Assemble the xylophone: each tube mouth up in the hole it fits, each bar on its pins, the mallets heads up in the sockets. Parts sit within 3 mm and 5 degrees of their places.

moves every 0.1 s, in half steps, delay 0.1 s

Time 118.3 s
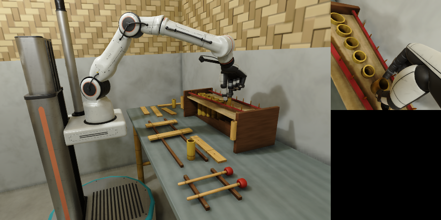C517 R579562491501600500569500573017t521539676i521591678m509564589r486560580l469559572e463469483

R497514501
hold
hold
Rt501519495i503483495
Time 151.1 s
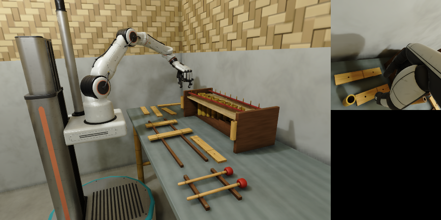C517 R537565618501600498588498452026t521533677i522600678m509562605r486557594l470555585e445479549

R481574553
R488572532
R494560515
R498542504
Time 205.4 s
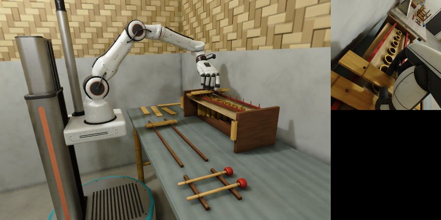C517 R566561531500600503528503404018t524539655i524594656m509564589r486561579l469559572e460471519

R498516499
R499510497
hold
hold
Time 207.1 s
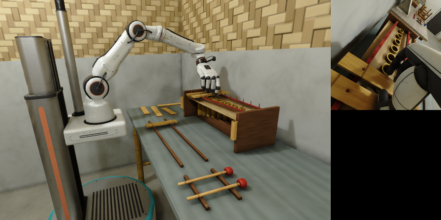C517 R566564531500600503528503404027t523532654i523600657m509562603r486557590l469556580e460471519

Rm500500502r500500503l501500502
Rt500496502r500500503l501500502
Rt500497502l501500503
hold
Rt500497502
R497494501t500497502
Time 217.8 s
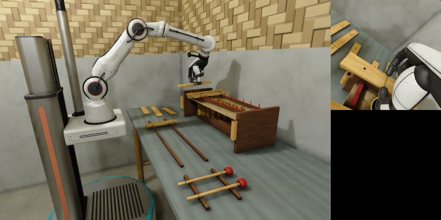C517 R551553560501600501474499596019t524539655i525594656m509564589r485561580l469560572e465472508

R551492396497496501500
R548494397497496501500
R548496397497496501500
R548498397
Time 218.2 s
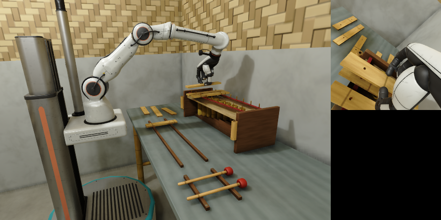C517 R562551538501600501471499596019t524539655i525594656m509564589r485561580l469560572e473479500

R545504404
R539512417
R529518434
R518522460
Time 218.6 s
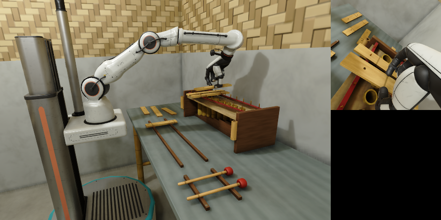C517 R570553521500600501471499596019t524539655i525594656m509564589r485561580l469560572e481489493

R509518480
R501510492
hold
hold
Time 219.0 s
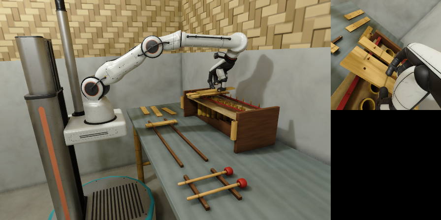C517 R572556518500600500471500596019t524539655i525594656m509564589r485561580l469560572e483492492

hold
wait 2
R497498503
hold
hold
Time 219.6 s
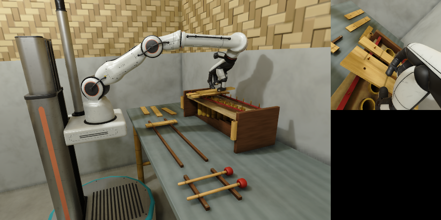C517 R571556518500600500471500596019t524539655i525594656m509564589r485561580l469560572e483491492

R498498499
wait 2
R498500499497500501500
R500502500495502502500
R500506500
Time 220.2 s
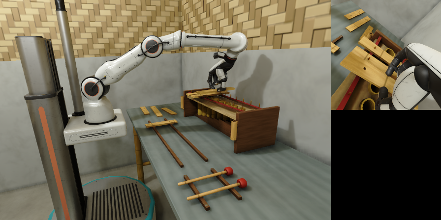C517 R572556518500600498471502596019t524539655i525594656m509564589r485561580l469560572e483492493

R498512499
R496514498i503481492
R498512499
R498510499500500500500
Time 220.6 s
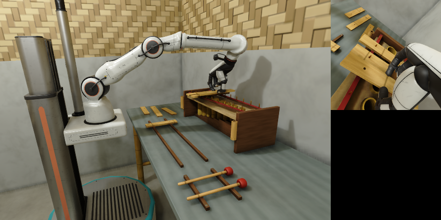C517 R572559518499600498472502596018t524540655i526594656m509564589r485561580l469560572e483493493

R498512499
R498514499
R498514499
R497508501
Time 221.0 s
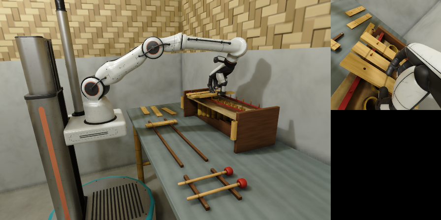C517 R572563518499600497472502596018t524540655i526594656m509564589r485561580l469560572e484493493

hold
hold
R498498499
Rt503518492i502483493
Rt501508497i500493497
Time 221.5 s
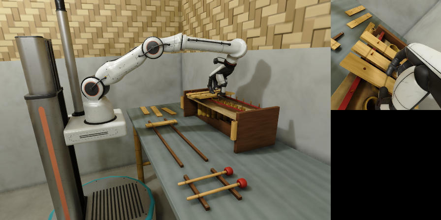C517 R572563518499600498472502596018t525540655i526594656m509564589r485561580l469560572e484493493

Rt500499500i500501500
hold
Rt499498500i500502500
Rt499495500i499504500m500499503r500499502l500499502
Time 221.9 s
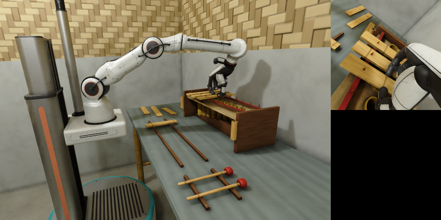C517 R572563518499600497472502596020t524539655i525595656m509564589r485561580l469560572e484493493

Rt499494500i499505500m500498509r501496505l501498505
Ri498505500m500497511r500497509l502496506
Rm500499510l501499505
Rm500500507r500500504l500500505
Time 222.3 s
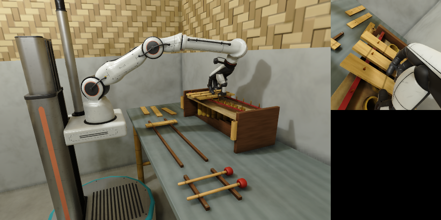C517 R572563518499600497471502596026t523533655i524599656m509561600r486557588l470556578e484493493

Ri499503501m500501505r500500503l500500504
Rr500500503
Ri499504501r500500503l500500502
Rr500500503l501500502
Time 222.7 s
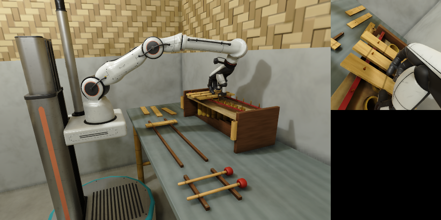C517 R572563518499600498471502596027t523532655i524599656m509562605r486557592l469556583e484493493

hold
Ri499504501l501499501
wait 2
R497486503
R497470503i499505502
R497458512i499503501
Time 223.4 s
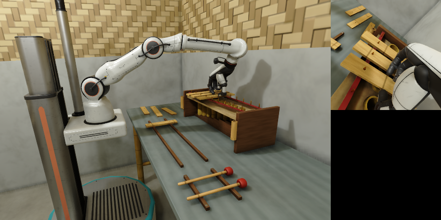C517 R572562518499600498471502596028t523532655i523602657m509562605r486557594l470556584e483493493

R496456520t500502500i500498500
R492466542t500504499i500497499
R491474564t501507498i501493498m500500498r500500497l500500498
R490484568t500501500i500497499m500500501r500499500l500500501
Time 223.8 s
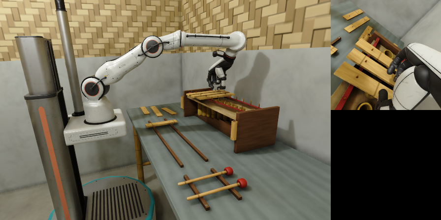C517 R571554525499600498472502596025t524535654i523601657m509562605r486557594l470556584e483491497

R492492553500504500500m500500501r500500501l500500501
R494494543500518500500
R494496539501532498500
R492496547502544496500t500499500
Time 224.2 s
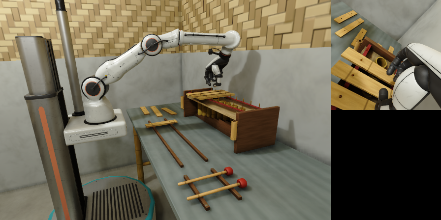C517 R570552536498600496480503598024t523535655i524599656m509562606r486557594l470556585e478485500

R492498558502552496500
R490500572502558496500
R488500582502560495500
R486502592502556495500
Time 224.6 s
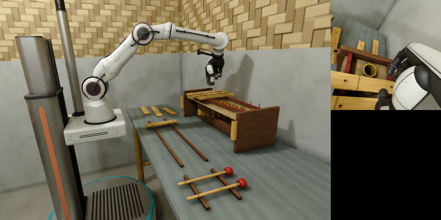C517 R568553550497600497519504598024t523535655i524599656m509562606r486557594l470556585e466472505

R485504603502556495500
R488508602502554495500
R488508591502550495500
R489512580501546494500
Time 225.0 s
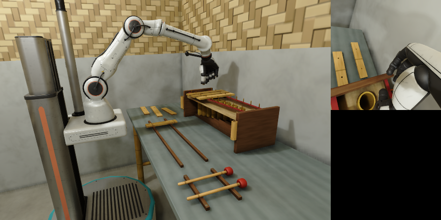C517 R566555571497600499557503582025t523535655i524599656m509562606r486557594l470556585e457466512

R490514568501544494500
R492514558502542496500
R492516553502540496500
R492520547500538496500
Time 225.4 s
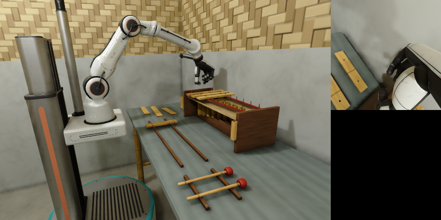C517 R565558586498600500580502560025t523535655i524599656m509562606r486557594l470556585e453466519

R492520542500538496500
R494520539499536497500
R495522535499532497500
R496530538499524497500
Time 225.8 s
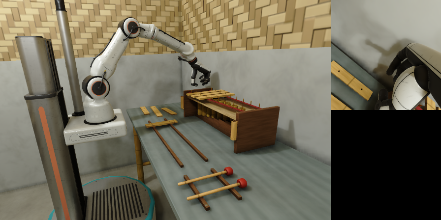C517 R564563595499600500593501536025t523535655i524599656m509562606r486557594l470556585e452468526

R494542543
R494560548501502498500
R493580551
R493594545
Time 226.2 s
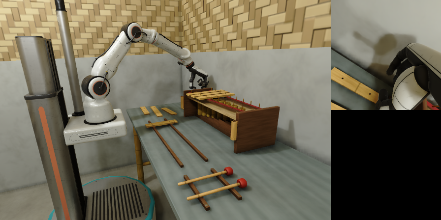C517 R563574605499600500596501528025t523535655i524599656m509562606r486557594l470556585e456475534

R494600534
R495600522
R497586512
R499566502
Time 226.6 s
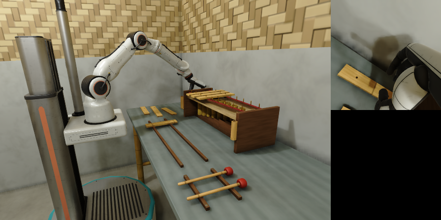C517 R562595613499600499596501528025t523535655i524599656m509562606r486557594l470556585e461484540

R499546497
R499522497
R499506497
R501498498
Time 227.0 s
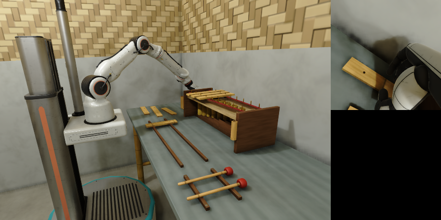C517 R562604613500600500596500528025t523535655i524599656m509562606r486557594l470556585e462487542

hold
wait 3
R500496496
hold
hold
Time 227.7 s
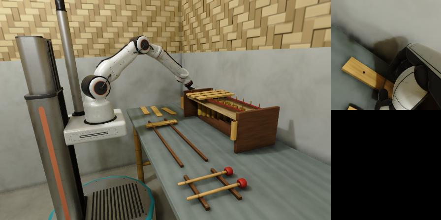C517 R562604613500600500596500528025t523535655i524599656m509562606r486557594l470556585e462487542

hold
R499500497
R498502499
R498506499
R498506499
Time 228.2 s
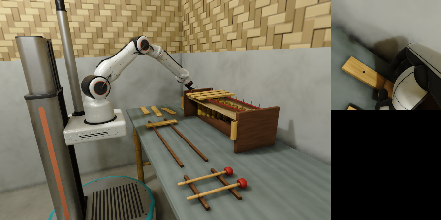C517 R562605613500600500596500528025t523535655i524599656m509562606r486557594l470556585e463487542

R499508497
R499508497
R499508497
R499506497
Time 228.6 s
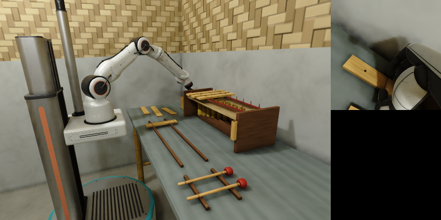C517 R562607613500600500596500528025t523535655i524599656m509562606r486557594l470556585e463489542

R499506497
R498506499
R500506500
hold
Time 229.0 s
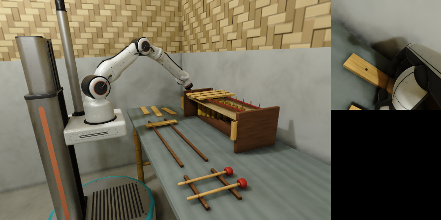C517 R562609613500600500596500528025t523535655i524599656m509562606r486557594l470556585e464490543

hold
Rt500504500i500497500
Rt501506500i501496500
Ri501496500
Rt500499500i500500501
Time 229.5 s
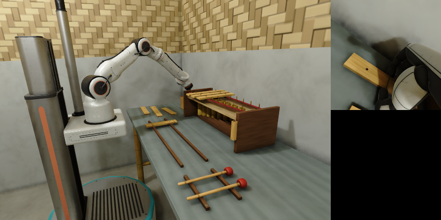C517 R562609613500600500596500528020t524538655i524596656m509562606r486557594l470556585e464490543

Rt500507497i501492497m500500497r500500497l501500498
Rt501515494i502484493m500499495r500500496l501500496
Rt502521492i504480491r500500496
Rm500500495r500500496l501501496
Rt502522492i503480492m500500495r500500496l501501496
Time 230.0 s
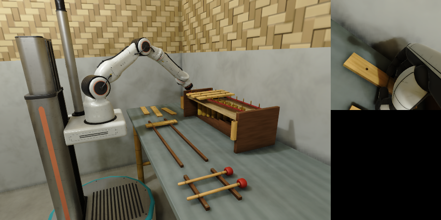C517 R562609613500600500596500528017t524539654i525594655m509561601r486557590l470556581e464490543

Ri503480491m500500496r500501496
Rm500500496r500501496l500501497
R499496497m500500496r500501496l500501497
R499482497m500500496r499501496l500501497
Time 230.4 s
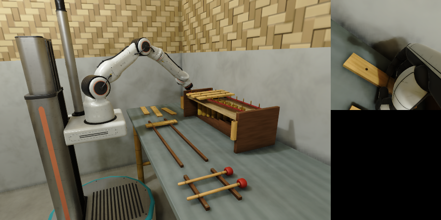C517 R562609613500600500596500528017t524540655i525594656m509562595r486558585l470557576e464490543

R499462497m500501496r499501497l500501497
R499436497498500499500
R499420497496502498500m500502498r500502498l500501498
R499400497
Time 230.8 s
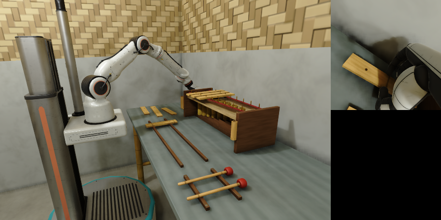C517 R562600612500600499596500528018t524540655i525594656m509563590r486558581l469559573e461484541

R499390493497502501500
R500382489497504501500r499502499
R500386485497504501500
R501386478499506502500
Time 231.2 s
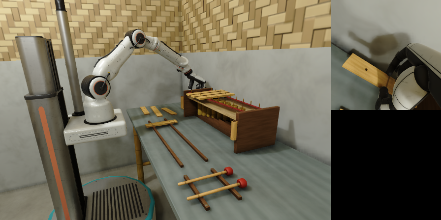C517 R562577611501600498597500526018t524540655i525594656m509564589r486561580l469559572e455476536

R502388470498508504500
R505392459498512505500
R506402446498516505500
R508422427498524505500
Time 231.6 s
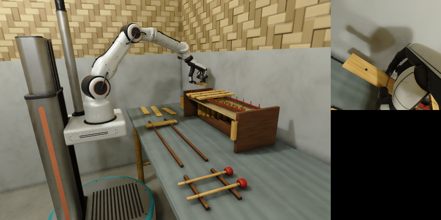C517 R563554604499600497598502518018t524540655i525594656m509564589r485561579l469559572e452470530

R511442411495530507500
R513456401495534507500
R512460394493538506500
R511464391493540506500
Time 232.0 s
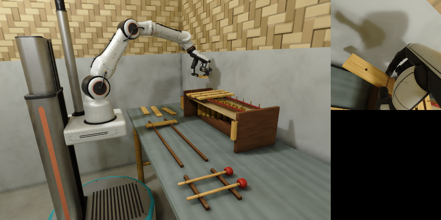C517 R565542585494600497600506495018t524540655i525594656m509564589r485561579l469559572e450466525

R514464390494542504500
R514464390494542504500t503522491
R513464392493542501500
R513466387494546499500
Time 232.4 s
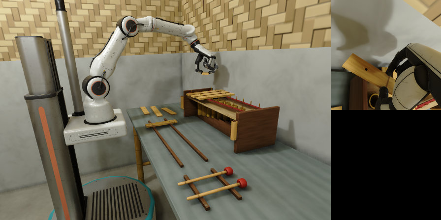C517 R568535562491599497593508465018t524540655i525594656m509564589r485561579l469559572e451465519

R512470389496548500500
R512476385496550498500
R512482383495550498500
R511492387495550496500
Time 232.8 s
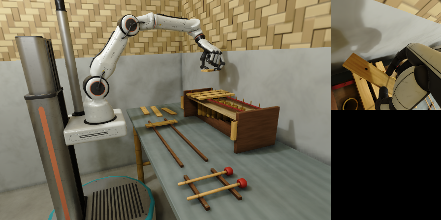C517 R570529539491600499575506434018t524540655i525594656m509564589r485561579l469559572e453465515

R512506389496552494500
R510528393494550493500
R508548403494544493500
R504570421496536494500
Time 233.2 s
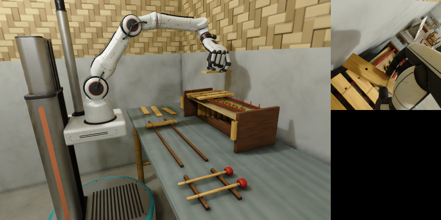C517 R573532516496600500547502412018t524540655i525594656m509564589r485561579l469559572e457466511

R504580443498526495500
R501584463497518497500
R501574478499512497500
R499554488
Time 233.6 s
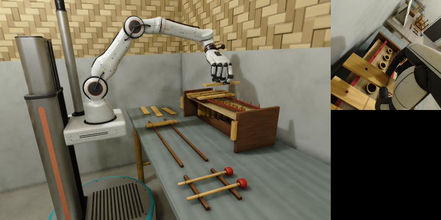C517 R574550505499600500530500405018t525540655i525594656m509564589r485561579l469559572e461469509

R499534493501502498500
R497516497
hold
hold
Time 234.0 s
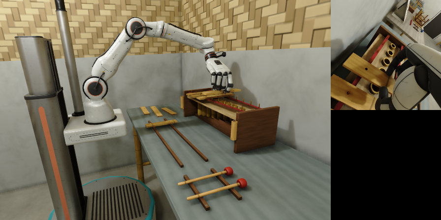C517 R574556504500600501529501404018t525540655i525594656m509564589r485561579l469559572e461469509

hold
hold
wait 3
R498506499503502499500
R498514499504502500500
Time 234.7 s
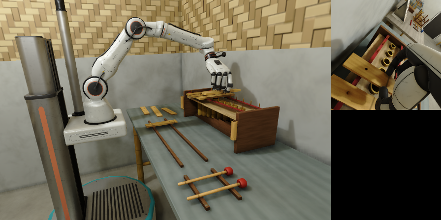C517 R574557504500600501528501404018t525540655i525594656m509564589r485561579l469559572e461469509

R498518499
R498514499
R498514499
R498514499
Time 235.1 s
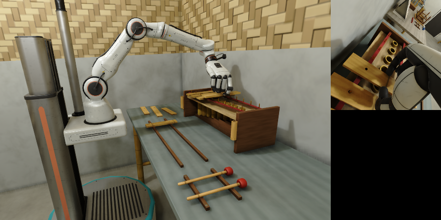C517 R574561504500600502528502404018t525540655i525594656m509564589r485561579l469559572e462470509

R496516498
R498516499
hold
hold
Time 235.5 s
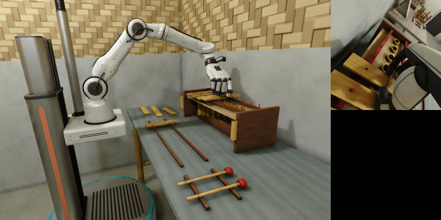C517 R574564504500600503528502404018t524540655i525594656m509564589r485561579l469559572e463470509

hold
R498502499t502511496i501489496
Rt501500500i500499500
R498500499t500499500i500501500
Rt499498500i500502500
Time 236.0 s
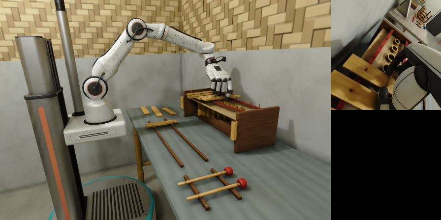C517 R574564504500600503528503404019t524539655i525595656m509564589r485561579l469559572e463470509

Rt500497500i500502500
Rt500496500i500503500
Rt500494501i500503500
Rt499494502
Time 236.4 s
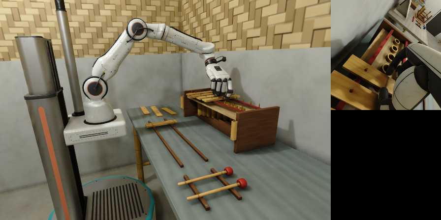C517 R574564504500600503528502404023t524537654i525598656m509564589r485561579l469559572e463470509

Rt499494501
Rt499494501r501500500l499500500
hold
hold
hold
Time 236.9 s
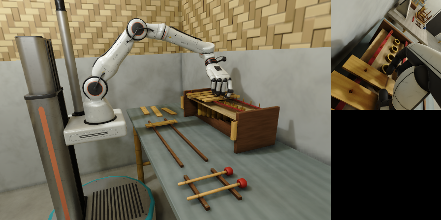C517 R574564504500600503528503404027t523533654i525599656m509564589r486561580l468559572e463470509

Rr499500500l501500500
hold
Rt500497502
hold
R497494501
R497482501
R497472501t500498501
R495468502t500501499i499501500m500499505r500498503l501498503
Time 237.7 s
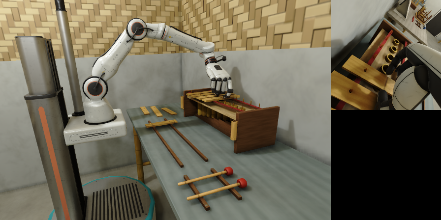C517 R574561504500600503528502404029t523531656i525599656m509564589r486561580l468559572e462470509

R488468508499498502500t500501500i499500500m500498516r500496514l502496513
R477466518497492501500t500505499i500495499m500498513r500497512l502497510
R461468533497488503500t500502499i499499500m500500509r500499509l501499508
R442474551496482505500t500503498i500497499m500500502r500500502l500500502
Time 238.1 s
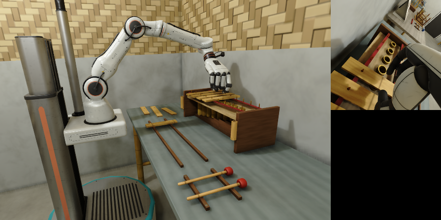C517 R570555507500600501532501405024t523534655i524597656m509562603r486557592l470555583e457466510

R428484564495478507500t500501500i499502501m500500502r500500501
R418494571493474506500
R417502575496472505500
R416508576496470505500
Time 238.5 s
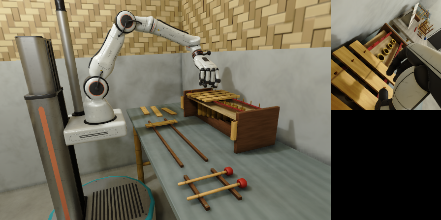C517 R555552521497600496548498412023t523535655i524598657m509562606r486557593l469555584e444459512

R414512576496470505500
R414516576498470504500
R415516574500468504500
R416516572501466503500
